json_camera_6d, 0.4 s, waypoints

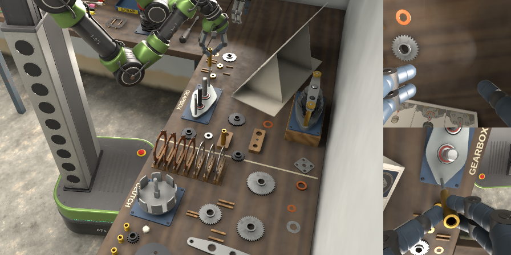R 70 -277 1446, -9 69 72, -100 -7 -6, 4, tips 0 -12 145, 12 8 146, -12 11 146. L 209 -469 1671, 1 69 72, 50 -63 60, 67, tips 0 43 145, 12 -42 147, -12 -42 147. Base. Camera 1863, -1 -69 -72
{"right": {"position": [0.070, -0.277, 1.446], "rotation": [-0.010, 0.718, -0.696, -0.996, -0.073, -0.061], "gripper": 0.004, "thumb": [0.000, -0.012, 0.145], "index": [0.012, 0.008, 0.146], "middle": [-0.012, 0.011, 0.146]}, "left": {"position": [0.209, -0.469, 1.671], "rotation": [-0.868, -0.350, 0.351, 0.496, -0.629, 0.598], "gripper": 0.067, "thumb": [0.000, 0.043, 0.145], "index": [0.012, -0.042, 0.147], "middle": [-0.012, -0.042, 0.147]}, "base": [0.000, 0.000, 0.000]}

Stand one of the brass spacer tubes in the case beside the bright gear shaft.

{"right": {"position": [0.071, -0.242, 1.481], "rotation": [-0.011, 0.718, -0.696, -0.995, -0.073, -0.060], "gripper": 0.000, "thumb": [0.000, -0.003, 0.141], "index": [0.012, 0.002, 0.144], "middle": [-0.012, 0.003, 0.143]}, "left": {"position": [0.209, -0.469, 1.671], "rotation": [-0.868, -0.350, 0.352, 0.496, -0.630, 0.598], "gripper": 0.067, "thumb": [0.000, 0.043, 0.145], "index": [0.012, -0.042, 0.147], "middle": [-0.012, -0.042, 0.147]}, "base": [0.000, 0.000, 0.000]}
